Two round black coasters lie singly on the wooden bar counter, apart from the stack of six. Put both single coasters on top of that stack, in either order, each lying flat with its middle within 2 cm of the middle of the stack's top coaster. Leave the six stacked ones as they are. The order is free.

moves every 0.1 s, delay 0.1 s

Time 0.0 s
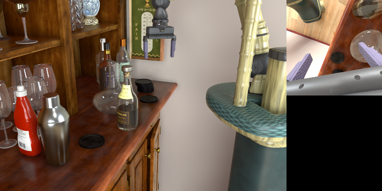C520 R516561538501600500404501472110e585468524

hold
R501503493500499500500
R502507481501497500500
R501513468502495501500
R499517457502493502500
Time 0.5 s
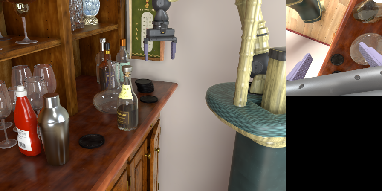C520 R517565529500600502406500467110e585468522

R494520453502491502500
R489521453502491501500
R483522454501491501500
R477522456501492502500
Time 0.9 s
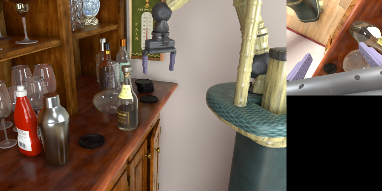C520 R511574509497600504411500454110e578470518

R473522459502492502500
R471521461502492501500
R467521464501492501500
R464521466501493502500
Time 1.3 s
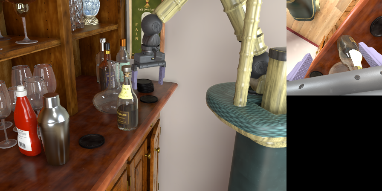C520 R500582494495600507416500446110e562478513

R463522469502493502500
R462523472502493502500
R459525476502492502500
R457527481502491502500
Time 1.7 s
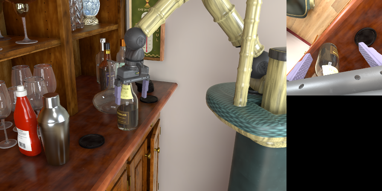C520 R481594480492599509424500435110e546491506

R457528487502491502500
R456529493502491502500
R456531498501492502500
R457533502501493502500
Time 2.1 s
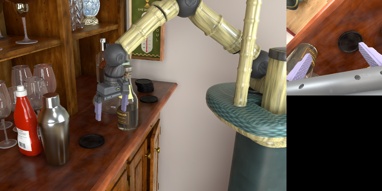C520 R465605477489599510431500427110e532508501

R462534504501494502500
R468535503501496502500
R478532502501498501500
R489525502
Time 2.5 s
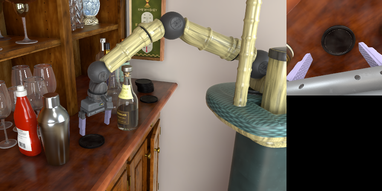C520 R450621478488599511436501423110e523527499

R496515502
R499505501
hold
hold
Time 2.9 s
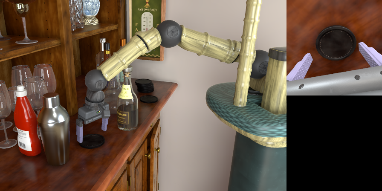C520 R450624478487599511436500423110e522530499

hold
hold
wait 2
R500499500
hold
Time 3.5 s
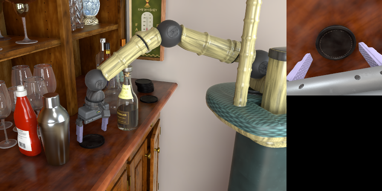C520 R450624478487598511436500423110e522530499

hold
hold
R500504496500499501500
R500509495
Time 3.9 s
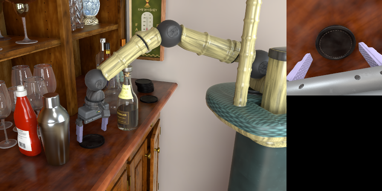C520 R450624477486598511437500423110e522530498

R500512497
R499511499
R500508499
R500505500
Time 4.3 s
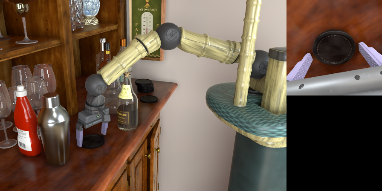C520 R450629477486598511437500423110e521533497

R500502500
hold
R501499498500500500487
R501499497
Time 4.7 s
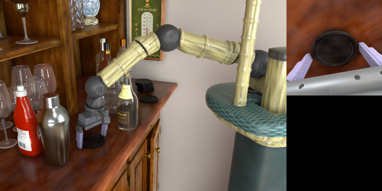C520 R450629477486598511436500423108e521533497

hold
R500500500500500500497
hold
hold
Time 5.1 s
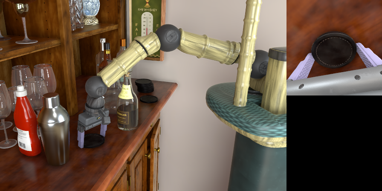C520 R450629477486598511437500423098e521533497

R503487499
R508475499e506478506
R522469497
R536473496
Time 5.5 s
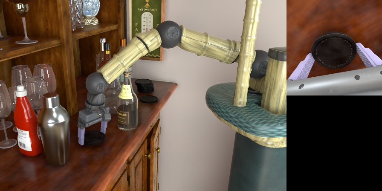C520 R454621476486598511437500423098e524524499

R546480493500499500500
R552489492
R554495494500499499500
R554497497
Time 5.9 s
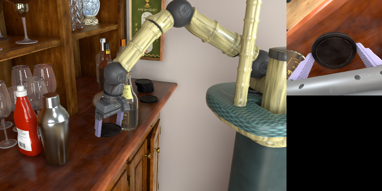C520 R475616473485598511438499422098e534506497

R553497505500499499500
R551496513
R548496524
R543496531500499499500
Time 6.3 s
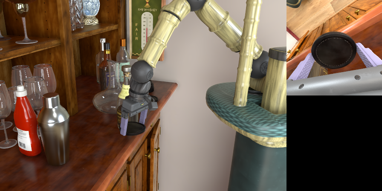C520 R497614479485598510438499421098e545493496

R538496537e519479517
R534496541e517482520
R529496546500499500500
R524496549
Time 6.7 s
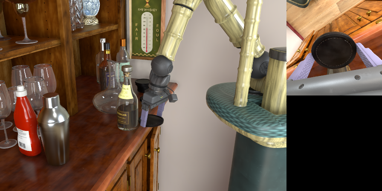C520 R510613493486598510439499420098e553485503

R520496550
R517496551
R513497552500499499500
R509497553
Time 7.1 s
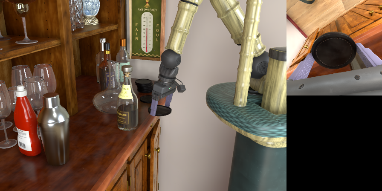C520 R518611515486598510440499420098e557481516

R505497553501499500500
R502497552501499500500
R499497552
R497498554
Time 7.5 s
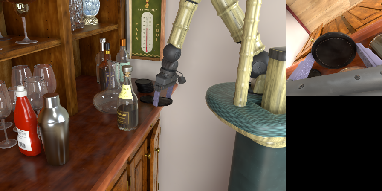C520 R520610541486599510442500419098e561481534

R494498555500499500500
R492498554
R491498553
R490498552e514515540
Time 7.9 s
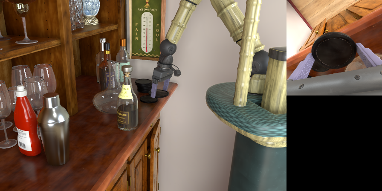C520 R517609561486599510443500418098e567486553

R488498553501499501500e513517539
R487499553
R486499552
R486499551
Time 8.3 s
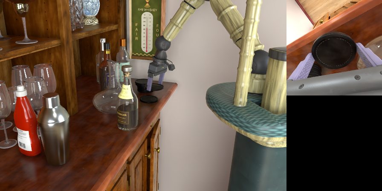C520 R512609584486598510443500418098e572494569

R486498552500499500500
R487498552
R486498551
R486500552
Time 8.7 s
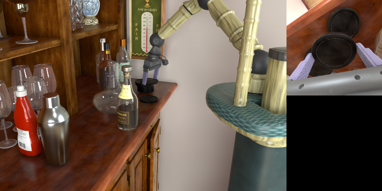C520 R506608606486599509444500417098e573505581

R486503548501499500500
R488505543
R491508530
R495510518
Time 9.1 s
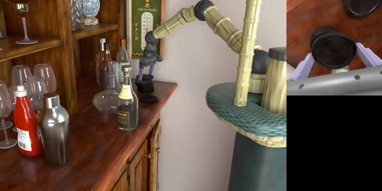C520 R500610626486599509445500417098e570518588

R498507508
R500502502
R501499500
hold
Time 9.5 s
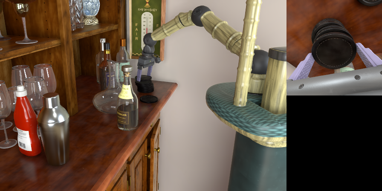C520 R499612629486599509445500417098e569520589

R501500500
R501502500
R501503500500500501500
R501504499
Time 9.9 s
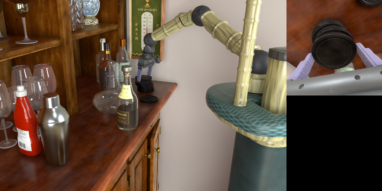C520 R500613629486598510445500417098e570521589

R501504499
R501504499
R500504500
R500503500
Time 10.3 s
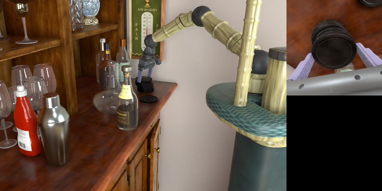C520 R500615628485598510445500417098e570521589

R500502500
R500499500
hold
R499500499
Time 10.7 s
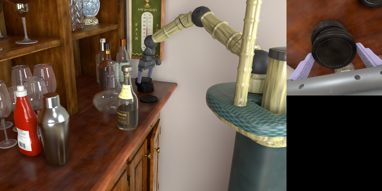C520 R499615628485598509445500416098e569521589

R501500501
R502500502
hold
R500500500500500500512
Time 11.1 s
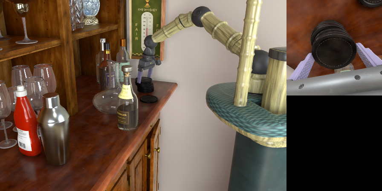C520 R500615629485598509445500417098e570522589

hold
hold
hold
hold
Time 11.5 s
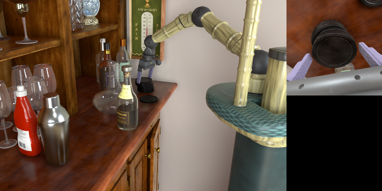C520 R500615629485598509445500417110e570522589

hold
hold
hold
R499499497
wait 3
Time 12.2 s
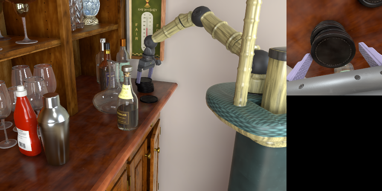C520 R499615628485598509445500417110e569521589

hold
R500498499
R499488496
R501477490
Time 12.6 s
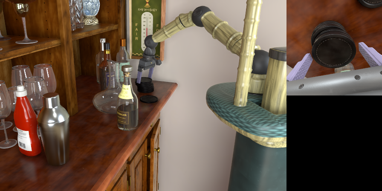C520 R500613628485598509445500417110e570520588

R504475474499497497500
R508481458497495495500
R508493449497494494500
R509505447497495494500
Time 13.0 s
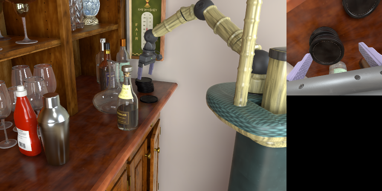C520 R502606612490599506450500413110e571509582

R509516448497495494500
R510523453496495494500e491498493
R508531462497495495500e488508499
R505535472497496496500e485514501
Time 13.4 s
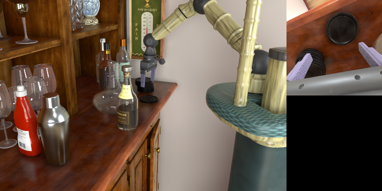C520 R506615593498600502457501410110e567507578

R502531484e487515502
R501523493
R501512499
hold
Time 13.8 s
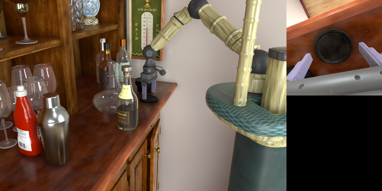C520 R507626589500600500458500409110e562512579

R500499498
R500499499
R501500502
R501500503
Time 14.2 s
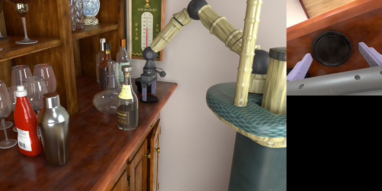C520 R506626588500600500458500409110e562512579

R501501503
R500503505
R500506506
R500509503
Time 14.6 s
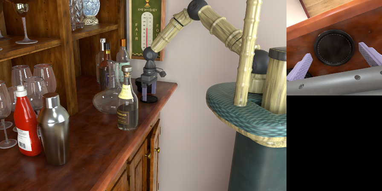C520 R507627590500600500458500409110e562514580

R500509500
R500506499
R500503499
hold
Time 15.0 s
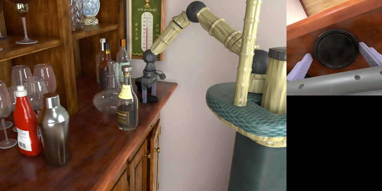C520 R507630590500600500458500409110e561515580

hold
R499500500500500500488
hold
R500500500
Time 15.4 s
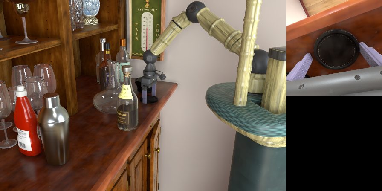C520 R507630590500600500458500409098e561516580

R499500499500499500497
hold
hold
R500500500500500501496
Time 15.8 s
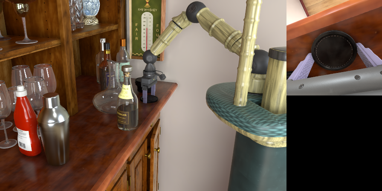C520 R507630590500600500459500409098e561516580

R500500500500501501509
R501500500500500500500
R501500500
R501500501500500500500
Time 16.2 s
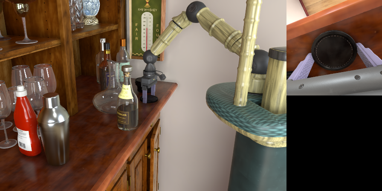C520 R507630590500600500459500409098e561515580

hold
hold
hold
R500500499
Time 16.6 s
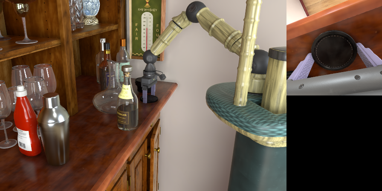C520 R507630590500600500459500409098e561516580

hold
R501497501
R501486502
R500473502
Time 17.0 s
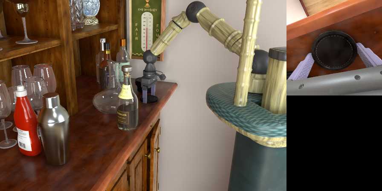C520 R507628591500600500458500409098e562514580

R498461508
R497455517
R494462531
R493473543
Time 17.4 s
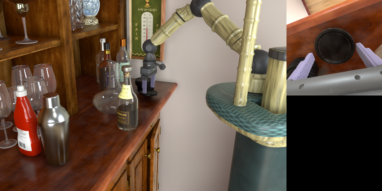C520 R506611598500600500458500409097e568508580

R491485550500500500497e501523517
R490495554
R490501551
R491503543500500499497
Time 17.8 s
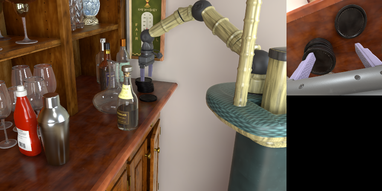C520 R502607617500600499458499409094e567520586

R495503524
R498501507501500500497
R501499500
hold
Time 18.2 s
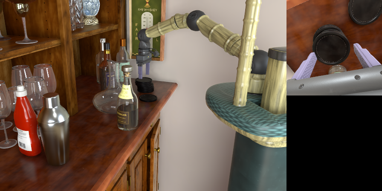C520 R500608626500600500458500409088e564525588

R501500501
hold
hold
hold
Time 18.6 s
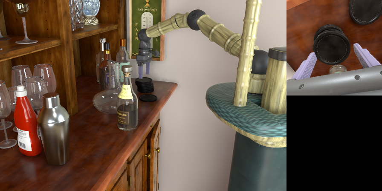C520 R500608626500600500458500409088e564525588

R502496486500500500522
R504493471
R507495460
R509502454
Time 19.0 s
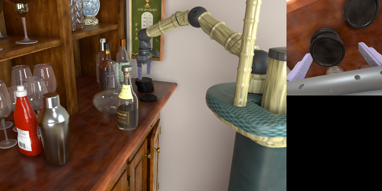C520 R501606618500600500458500409110e566517584

R509513452
R508522454
R507531463
R505535473e491508500
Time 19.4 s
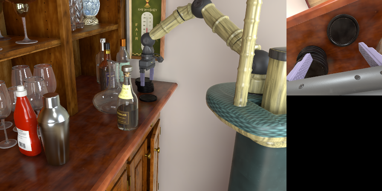C520 R505615597500600501458501409110e566510579

R502532484
R501523493
R501512498
R500503498500499501500
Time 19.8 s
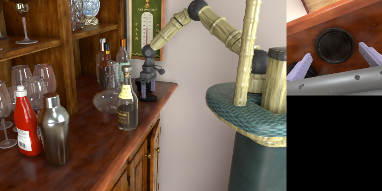C520 R506626593500600500458500409110e563514581

hold
hold
hold
R499499499
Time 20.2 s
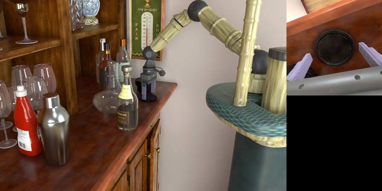C520 R506626593500600500459500409110e563514581

R499502499
R498508500
R499511501500500499500
R500508502
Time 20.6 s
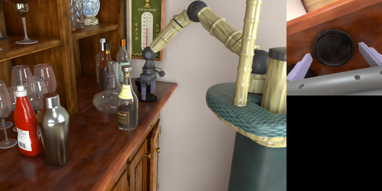C520 R505628593500600500459500409110e561516581

R501504501
hold
hold
R500500500500501500487
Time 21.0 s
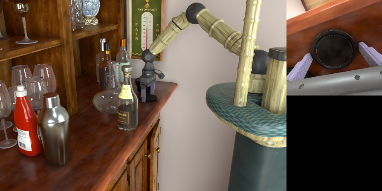C520 R505630594501600500459500409110e561517581

hold
R500500498
hold
hold
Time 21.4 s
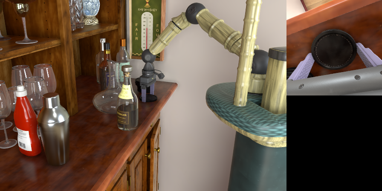C520 R505630593501600500458500409098e561517581

R500500503
hold
R501499501
hold
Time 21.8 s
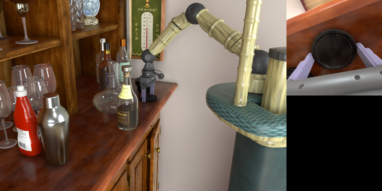C520 R505630593501600500458500409098e561517581

hold
hold
R500488499500499500497
R499474499500499500496
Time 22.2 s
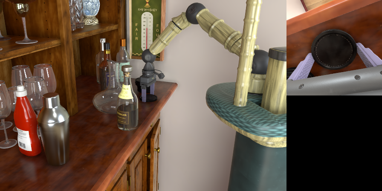C520 R505628594501600500458500409098e562516581

R499461505500500500508
R498456514
R495461527
R494471539
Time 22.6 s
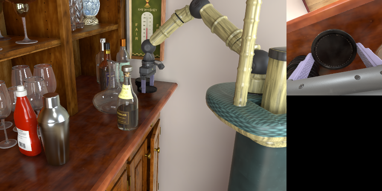C520 R504611600500600500458500409098e567509580

R492484547500500501500
R490494550
R491501548
R492504542501499500500
